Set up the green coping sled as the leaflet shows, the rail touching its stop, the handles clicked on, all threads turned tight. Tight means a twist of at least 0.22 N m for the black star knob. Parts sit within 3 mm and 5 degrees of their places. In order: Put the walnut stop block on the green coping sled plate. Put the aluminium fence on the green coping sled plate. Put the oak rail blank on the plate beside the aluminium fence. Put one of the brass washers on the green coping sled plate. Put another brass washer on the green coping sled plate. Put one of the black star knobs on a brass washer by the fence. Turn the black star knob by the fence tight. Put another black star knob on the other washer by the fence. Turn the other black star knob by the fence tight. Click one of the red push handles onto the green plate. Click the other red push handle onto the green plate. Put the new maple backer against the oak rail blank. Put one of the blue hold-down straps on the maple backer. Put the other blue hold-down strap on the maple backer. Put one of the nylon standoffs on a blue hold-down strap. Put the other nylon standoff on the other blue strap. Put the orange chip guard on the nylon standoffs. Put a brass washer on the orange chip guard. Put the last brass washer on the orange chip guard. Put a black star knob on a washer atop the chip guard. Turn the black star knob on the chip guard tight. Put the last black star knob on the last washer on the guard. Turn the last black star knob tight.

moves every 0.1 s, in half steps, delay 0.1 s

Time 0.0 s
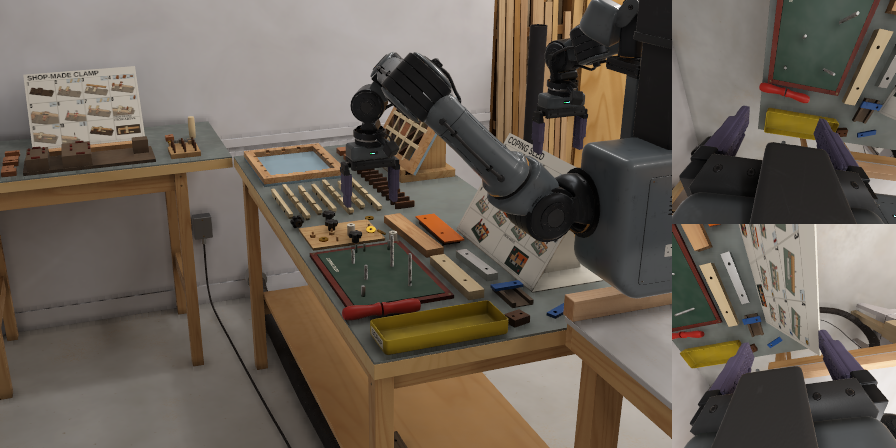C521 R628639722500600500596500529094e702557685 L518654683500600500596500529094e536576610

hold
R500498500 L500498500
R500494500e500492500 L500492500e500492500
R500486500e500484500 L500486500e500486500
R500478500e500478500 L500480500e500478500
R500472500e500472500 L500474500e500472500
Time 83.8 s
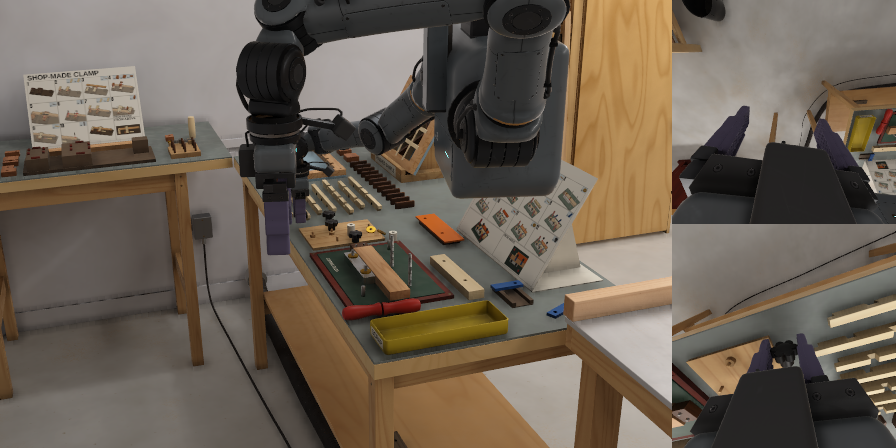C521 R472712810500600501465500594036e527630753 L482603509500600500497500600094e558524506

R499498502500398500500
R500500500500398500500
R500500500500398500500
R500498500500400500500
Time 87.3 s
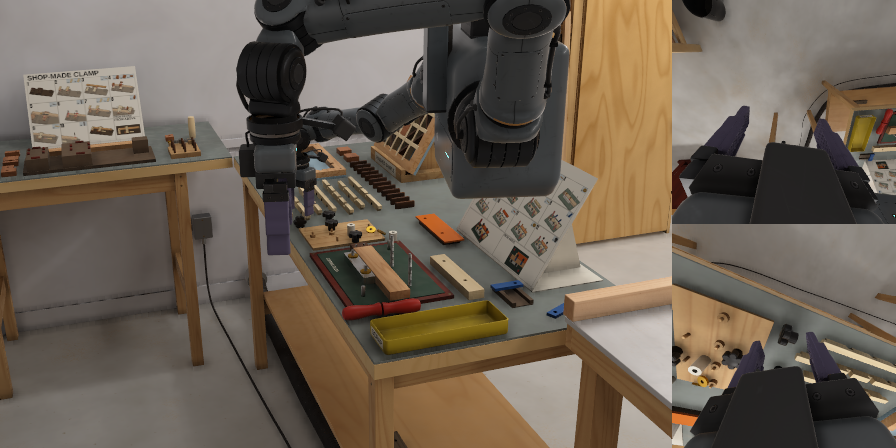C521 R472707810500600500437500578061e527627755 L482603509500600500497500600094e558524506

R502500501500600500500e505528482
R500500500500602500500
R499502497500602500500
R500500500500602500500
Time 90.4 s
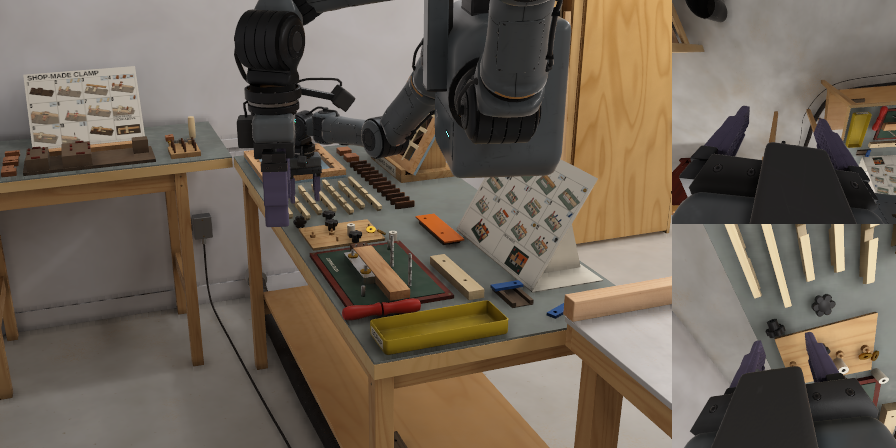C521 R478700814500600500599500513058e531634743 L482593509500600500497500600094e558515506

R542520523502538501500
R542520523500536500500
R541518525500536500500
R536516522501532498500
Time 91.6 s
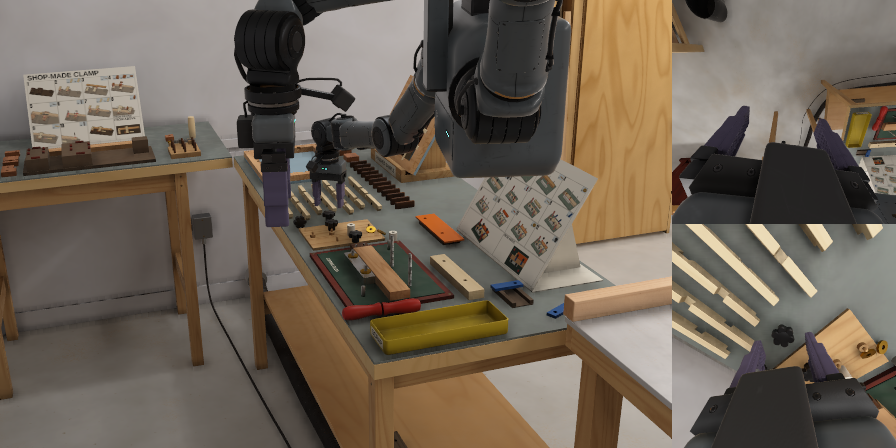C521 R493707822500600500595500469058e536634745 L482593509500600500497500600094e558515506

R498520499
R497528501
R499532502
R500526500
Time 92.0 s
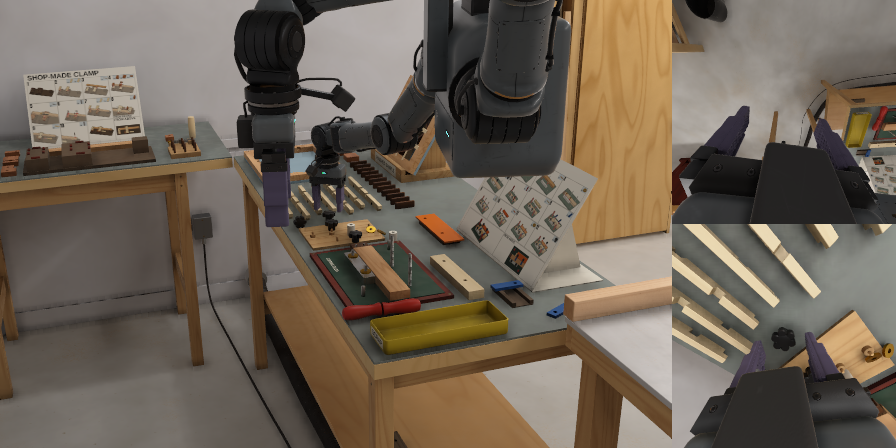C521 R493712822500600500595499469058e534631747 L482593509500600500497500600094e558515506

R500518500
R500510500
hold
hold
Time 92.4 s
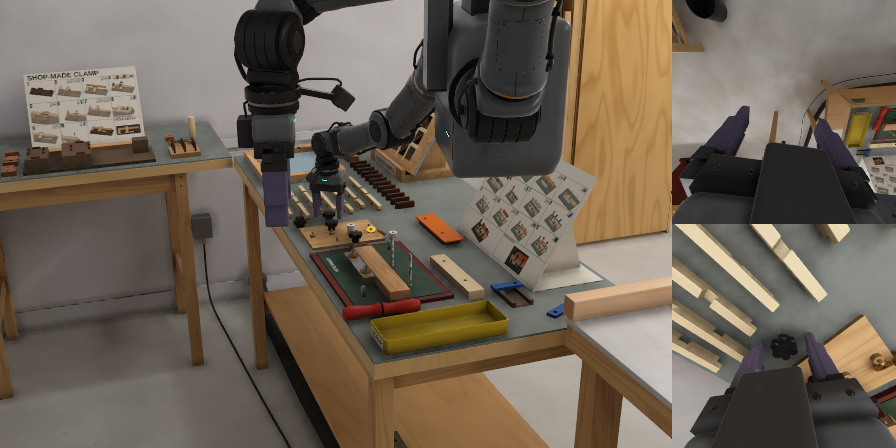C521 R493715822500600500595500469058e534630748 L482593509500600500497500600094e558515506

R500500500500500500460
R500500500500500500460
R500498500500500500460
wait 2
R500502500500500500460
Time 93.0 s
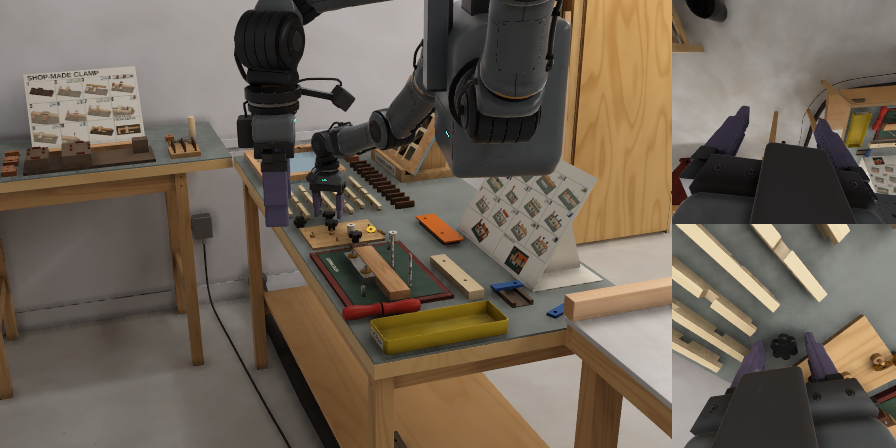C521 R493715822500600500595500469043e534630748 L482593509500600500497500600094e558515506

R500500500500500500464
hold
hold
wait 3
R500486500
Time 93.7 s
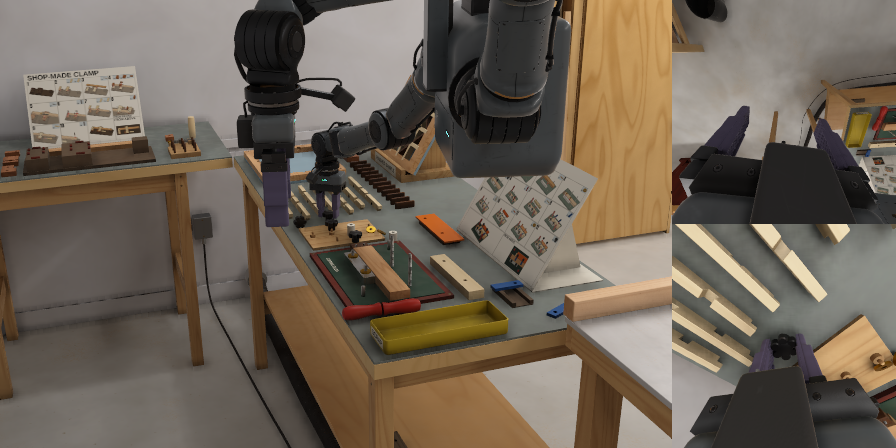C521 R493715822500600500595500469034e534630748 L482593509500600500497500600094e558515506

R500472500
R500466500
R500470500500500500500
R500482500
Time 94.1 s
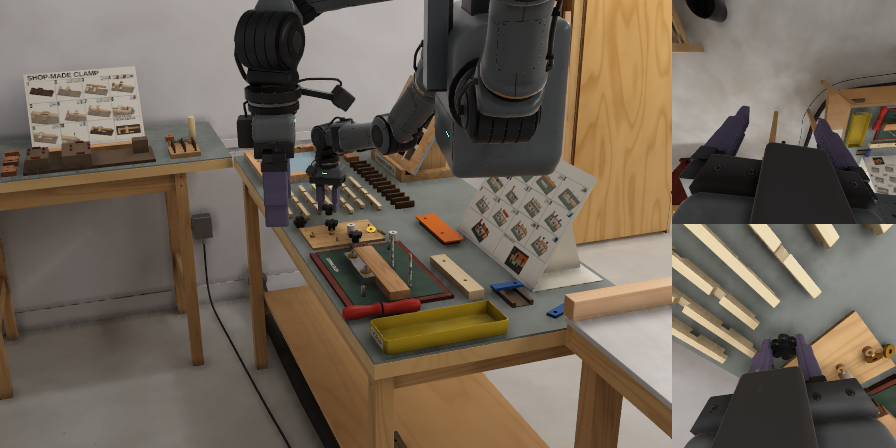C521 R493709822500600500595500469034e535633746 L482593509500600500497500600094e558515506

R500494500
hold
hold
R500496500e503494502 L500496500
R500484500e503482502 L500484500e500484500
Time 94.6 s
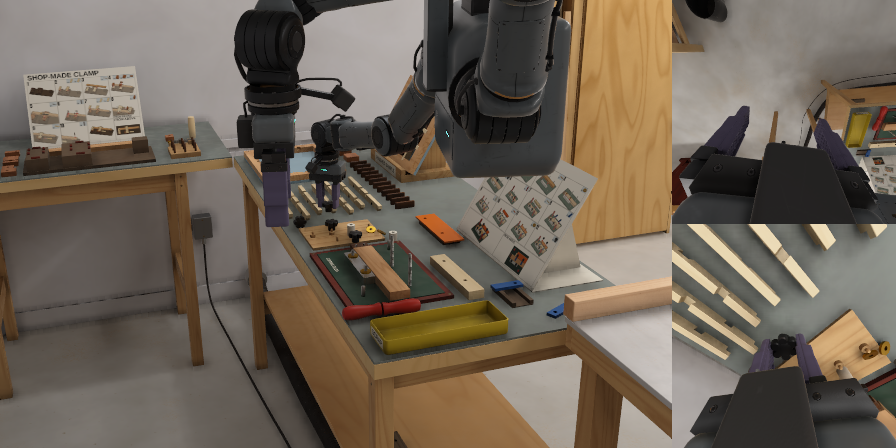C521 R492708822500600500595500469034e535633746 L482593509500600500497500600094e558515506

R500468500e502468501 L500468500e500468500
R500454500e501462498 L500454500e501456503
R500450500e502462497 L500450500e500454504
R500454500e501462498 L500454500e501458503
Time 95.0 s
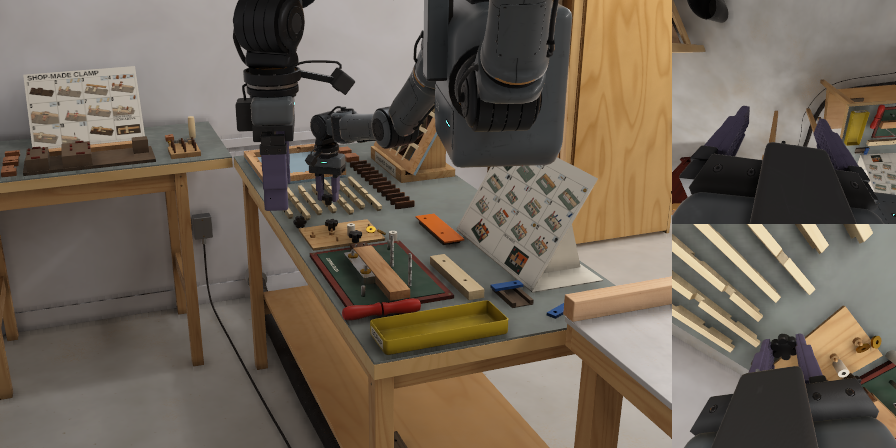C521 R493699822500600500595500469034e536625746 L482585509500600500497500600094e558506507

R500460500e500462500 L500460500e500460500
R500462500e500462500 L500462500e500462500
R500464500e500462500 L500464500e498462499
R500472500e499460502 L500472500e498466495
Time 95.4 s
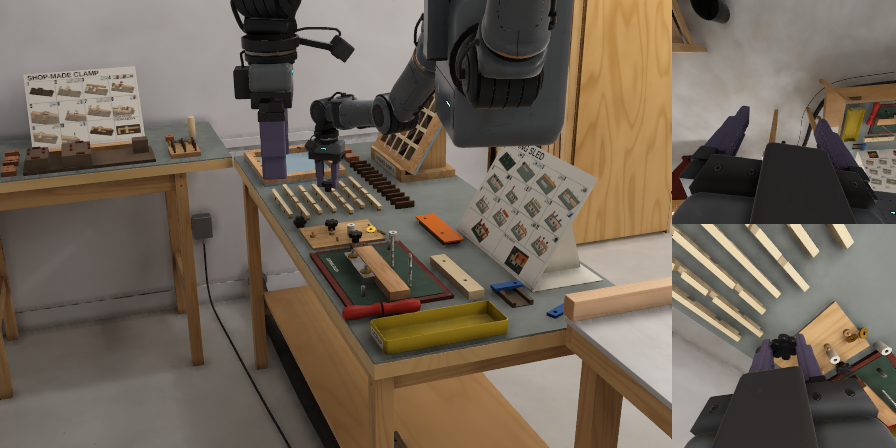C521 R493690822500600500595500469034e536617746 L482576509500600500497500600094e558497507

R500486500e499470502 L500486500e499478493
Re502488501 L500498500
hold
hold
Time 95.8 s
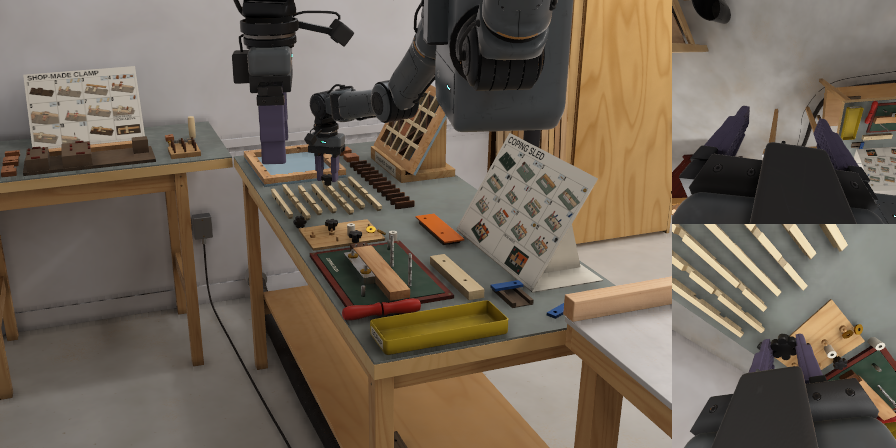C521 R493688822500600500595500469034e536613746 L482573509500600500497500600094e558495506

hold
R503502483500506500500
R507506463500512500500
R514514434500520500500
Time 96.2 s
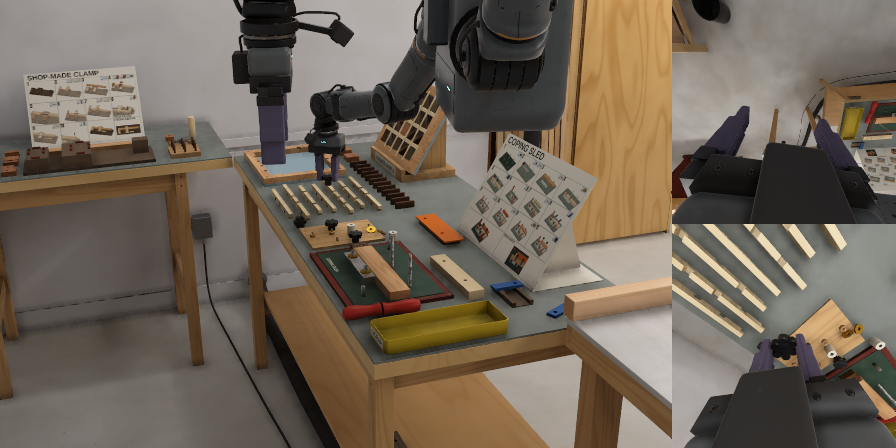C521 R493688820500600500594500466034e537618741 L482573509500600500497500600094e558495506

R520514419500528500500
R523516410500532500500
R522514407500532500500
R521514406498532499500
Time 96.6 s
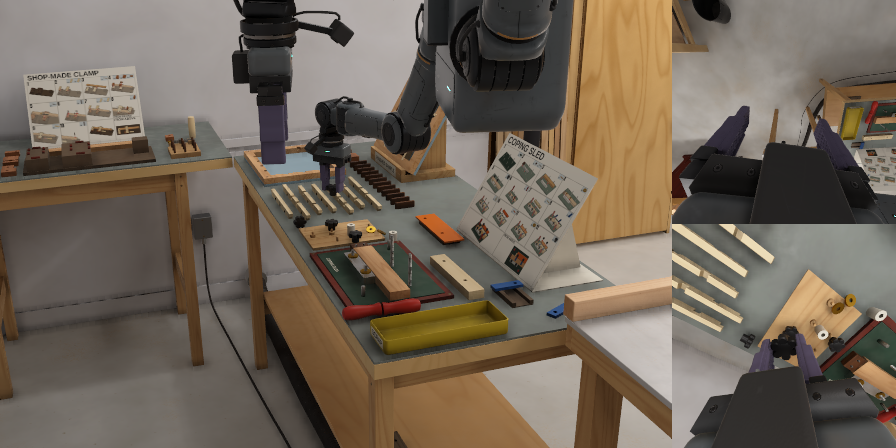C521 R498691802500600501585501447034e544632721 L482573509500600500497500600094e558495506

R521516406498532499500
R521516409500532500500
R522516407500530500500
R522516407498530499500
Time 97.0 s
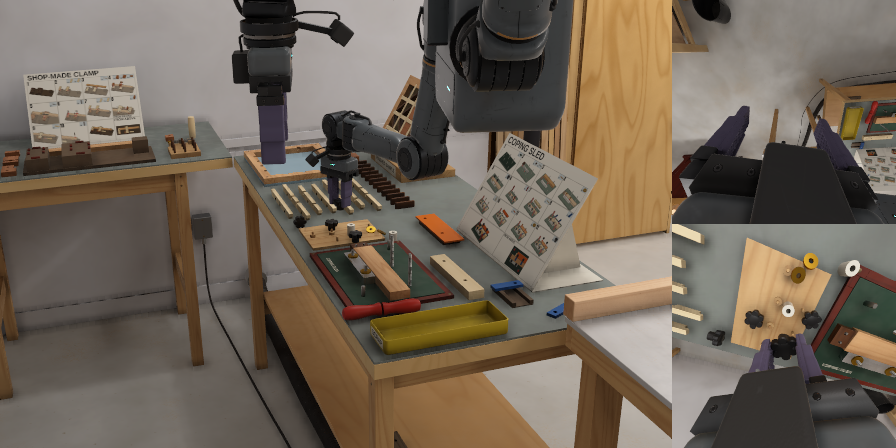C521 R503694781500600501569501428034e552639702 L482573509500600500497500600094e558495506

R521514409498532499500
R521514409500532500500
R521516409500532500500
R521516409500530500500
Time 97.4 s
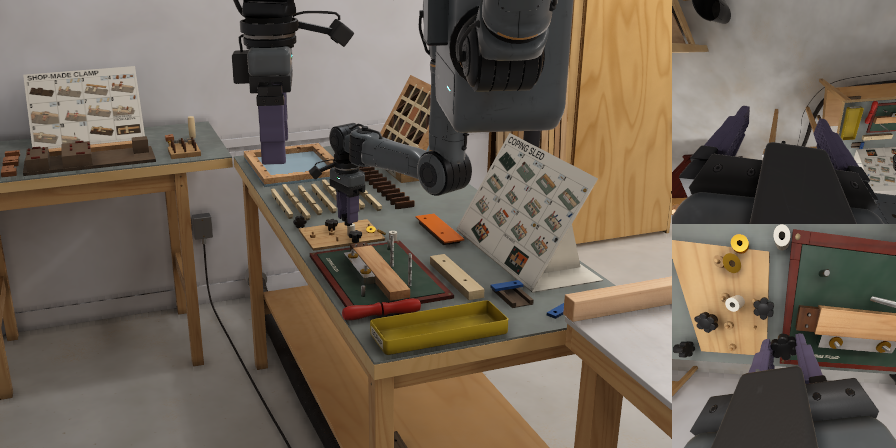C521 R507697761500600501550500413034e564640687 L482573509500600500497500600094e558495506

R519514412500528500500
R515510433499524502500
R510506457499516502500
R505504480498508499500
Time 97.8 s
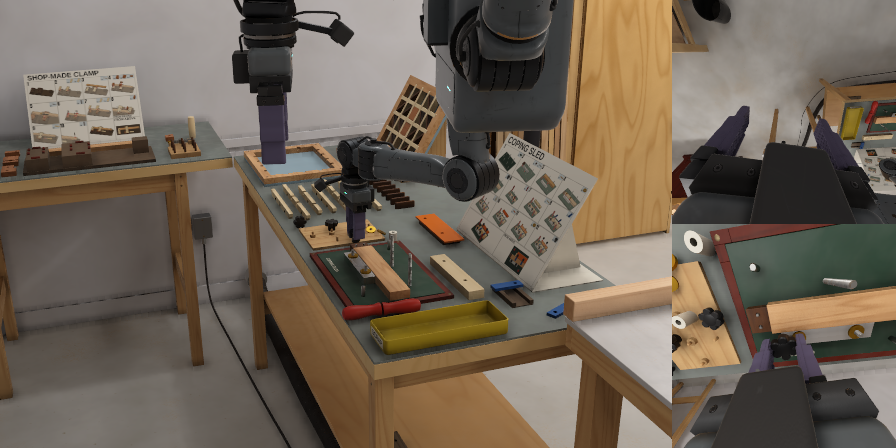C521 R511700744500600500531501405034e573638677 L482573509500600500497500600094e558495506

hold
hold
hold
hold
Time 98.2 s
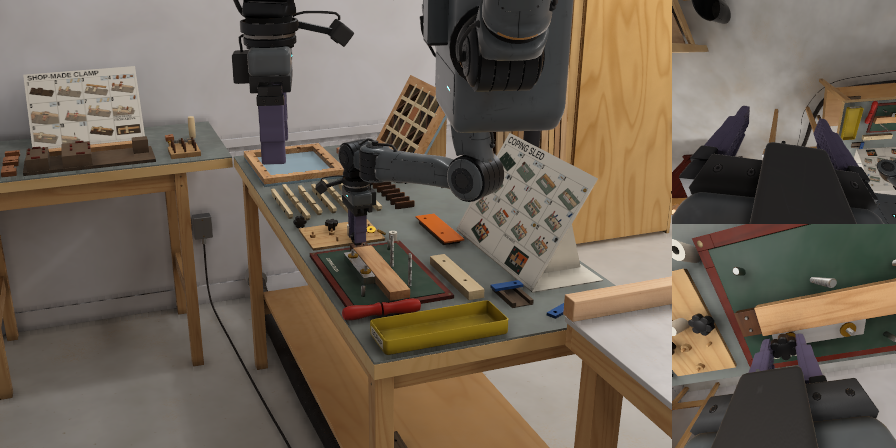C521 R512700742500600500529500404034e573638677 L482573509500600500497500600094e558495506

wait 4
R491502491
R485506482
R487510486
R491514492
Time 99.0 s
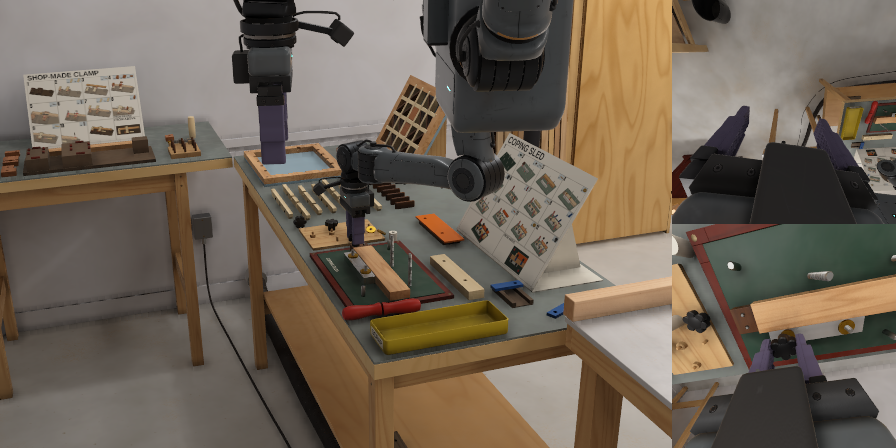C521 R510701740500600500529500404034e574638678 L482573509500600500497500600094e558495506

R496514495
R499514497
R500514500
R502512501
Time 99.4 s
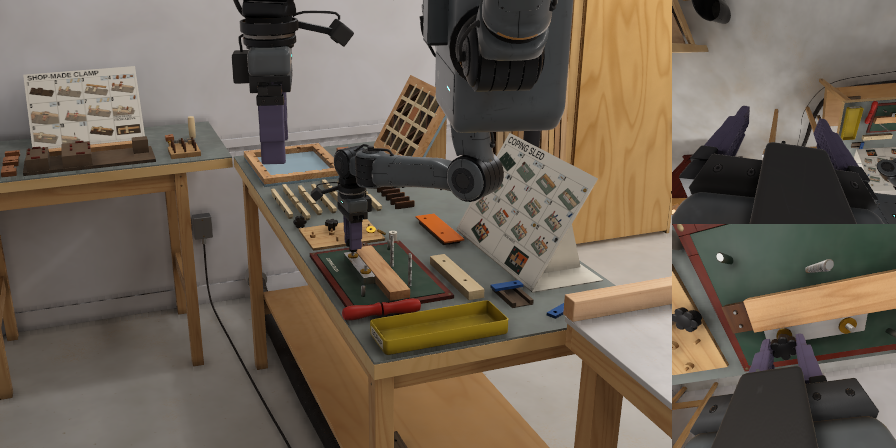C521 R509704739500600500529500404034e573638677 L482573509500600500497500600094e558495506

R502506501
hold
hold
R502504501502546501500
R502504501502592501500
